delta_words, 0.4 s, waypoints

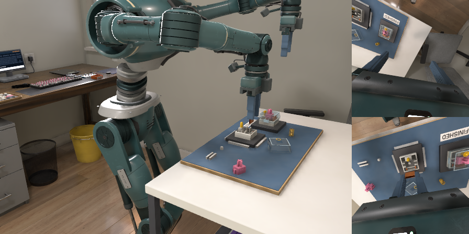R 232 318 903, 0 100 -1, 59 0 81, 25. L 394 162 1141, 0 100 0, 41 0 91, 110. Base. Camera 423, 0 34 94, 100 1 0

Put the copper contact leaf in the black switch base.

R right 3 down 23 tipright 1 close 5 L right 0 B500500500
